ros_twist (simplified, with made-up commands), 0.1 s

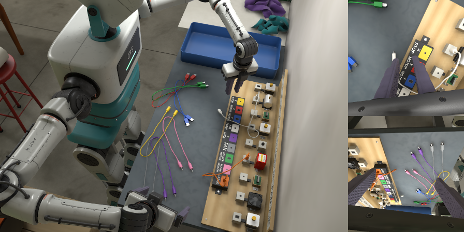R 372 -378 211, 12 56 -82, -98 21 0, 128. L 502 189 133, -6 11 -99, 85 53 0, 28. Base. Camera 484 -726 1124, -15 58 -80, 97 26 1

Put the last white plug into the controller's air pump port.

right_twist: {linear: {x: 0.000, y: 0.000, z: 0.000}, angular: {x: 0.00, y: 0.00, z: 0.00}}
right_gripper: {position: 0.128}
left_twist: {linear: {x: -0.069, y: -0.071, z: -0.195}, angular: {x: 0.74, y: 0.42, z: -0.24}}
left_gripper: {position: 0.028}
cmd_vel: {linear: {x: 0.000, y: 0.000}, angular: {z: 0.00}}
